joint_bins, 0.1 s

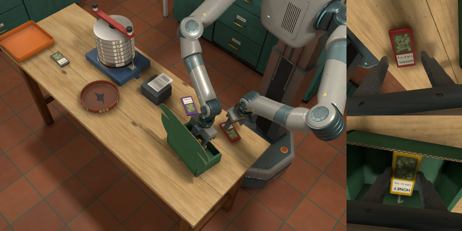R joints 75 -4 -117 69 68 -59 85, 639 97 40, 25 0 -97, -1 100 0, 55. L joints 81 36 -124 119 64 -47 -10, 427 123 75, -5 -23 -97, 98 -21 0, 72. Torso joints 862. Base. Camera 1237 699 1420, -36 -47 -80, -81 59 2

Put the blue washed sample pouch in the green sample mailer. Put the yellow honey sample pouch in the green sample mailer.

128 128 128 127 129 128 127 144 128 128 128 128 128 128 128 143 128 128 128 128
